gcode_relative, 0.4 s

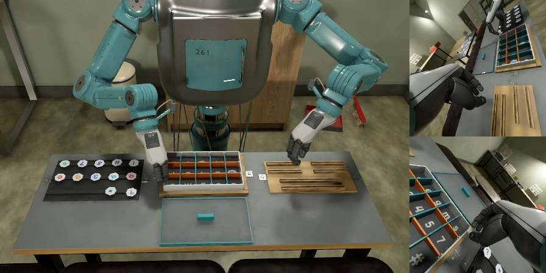R 531 -168 49, 2 0 -100, 96 26 2, 10, tips 15 35 123, 23 59 124, 6 60 125. L 529 202 118, 0 0 -100, -64 77 0, 12, tips 13 -33 124, 21 -61 125, 4 -61 125. Base. Camera 1209 -75 784, -75 3 -66, 3 100 1

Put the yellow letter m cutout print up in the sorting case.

T1 G91 G1 X-4.9 Y58.8 Z-5.8 A0.0 B0.0 C6.8 S0.0
T2 G91 G1 X0.0 Y0.0 Z0.0 A0.0 B0.0 C0.0 S12.8
